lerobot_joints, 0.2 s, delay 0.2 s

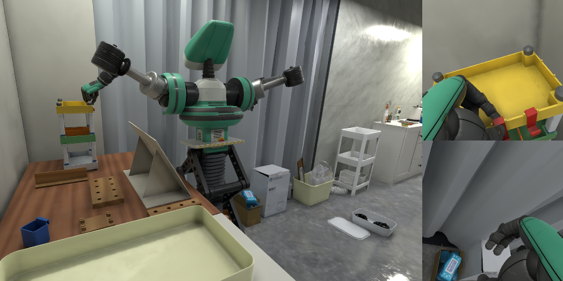R joints 65 137 -61 128 -85 47 -153, 303 -525 296, 1 0 -100, 91 -41 1, 36, tips 15 21 124, 24 73 126, 6 73 126, -10 40 66, -21 39 60. L joints 43 124 -33 127 -107 80 -53, 369 525 344, 41 5 -91, 10 -99 -1, 1, tips 16 -34 124, 17 -54 126, 6 -45 63, -10 -43 56, -22 -42 51. Torso joints 273. Base. Camera -1011 601 479, 83 -50 -25, -51 -86 4
{"right_j1.pos": 65.0, "right_j2.pos": 136.7, "right_j3.pos": -61.0, "right_j4.pos": 127.9, "right_j5.pos": -84.8, "right_j6.pos": 47.3, "right_j7.pos": -153.2, "right_grip.pos": 38, "right_thumb_x.pos": 15.1, "right_thumb_y.pos": 21.5, "right_thumb_z.pos": 124.3, "right_index_x.pos": 23.6, "right_index_y.pos": 72.6, "right_index_z.pos": 125.8, "right_middle_x.pos": 5.9, "right_middle_y.pos": 72.6, "right_middle_z.pos": 125.7, "right_ring_x.pos": -9.5, "right_ring_y.pos": 40.4, "right_ring_z.pos": 65.5, "right_little_x.pos": -21.3, "right_little_y.pos": 39.0, "right_little_z.pos": 59.7, "left_j1.pos": 43.3, "left_j2.pos": 123.9, "left_j3.pos": -32.6, "left_j4.pos": 127.3, "left_j5.pos": -107.3, "left_j6.pos": 79.6, "left_j7.pos": -53.2, "left_grip.pos": 1, "left_thumb_x.pos": 16.1, "left_thumb_y.pos": -34.0, "left_thumb_z.pos": 124.4, "left_index_x.pos": 16.9, "left_index_y.pos": -54.5, "left_index_z.pos": 125.8, "left_middle_x.pos": 6.2, "left_middle_y.pos": -44.7, "left_middle_z.pos": 62.8, "left_ring_x.pos": -9.8, "left_ring_y.pos": -43.0, "left_ring_z.pos": 55.8, "left_little_x.pos": -21.7, "left_little_y.pos": -41.6, "left_little_z.pos": 51.1, "t1.pos": 273.1, "forward.pos": 0.0, "left.pos": 0.0, "turn_left.pos": 0.0}

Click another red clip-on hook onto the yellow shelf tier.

{"right_j1.pos": 64.8, "right_j2.pos": 136.5, "right_j3.pos": -60.8, "right_j4.pos": 127.9, "right_j5.pos": -84.9, "right_j6.pos": 47.4, "right_j7.pos": -153.0, "right_grip.pos": 37, "right_thumb_x.pos": 15.0, "right_thumb_y.pos": 21.7, "right_thumb_z.pos": 124.3, "right_index_x.pos": 24.2, "right_index_y.pos": 73.0, "right_index_z.pos": 125.7, "right_middle_x.pos": 5.9, "right_middle_y.pos": 72.5, "right_middle_z.pos": 125.7, "right_ring_x.pos": -9.6, "right_ring_y.pos": 40.3, "right_ring_z.pos": 65.5, "right_little_x.pos": -21.2, "right_little_y.pos": 39.1, "right_little_z.pos": 59.8, "left_j1.pos": 47.7, "left_j2.pos": 126.6, "left_j3.pos": -38.8, "left_j4.pos": 131.3, "left_j5.pos": -111.6, "left_j6.pos": 73.2, "left_j7.pos": -47.3, "left_grip.pos": 0, "left_thumb_x.pos": 17.7, "left_thumb_y.pos": -44.6, "left_thumb_z.pos": 121.3, "left_index_x.pos": 17.5, "left_index_y.pos": -44.7, "left_index_z.pos": 121.3, "left_middle_x.pos": 6.2, "left_middle_y.pos": -44.1, "left_middle_z.pos": 63.4, "left_ring_x.pos": -9.9, "left_ring_y.pos": -42.4, "left_ring_z.pos": 56.0, "left_little_x.pos": -21.3, "left_little_y.pos": -41.6, "left_little_z.pos": 51.1, "t1.pos": 273.0, "forward.pos": 0.0, "left.pos": 0.0, "turn_left.pos": 0.0}
